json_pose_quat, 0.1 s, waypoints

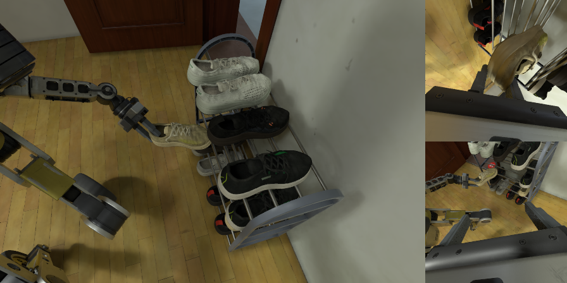R 346 -41 781, -7 77 -63, 100 3 -7, 110. L 140 415 429, 82 -1 -57, 54 33 77, 32. Camera 514 117 1108, -23 48 -85, 88 48 4
{"right": {"position": [0.346, -0.041, 0.781], "rotation": [0.332, -0.640, -0.636, -0.275], "gripper": 0.110}, "left": {"position": [0.140, 0.415, 0.429], "rotation": [0.381, 0.515, 0.722, 0.262], "gripper": 0.032}}

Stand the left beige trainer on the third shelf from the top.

{"left": {"position": [0.129, 0.382, 0.394], "rotation": [0.384, 0.530, 0.715, 0.246], "gripper": 0.022}}
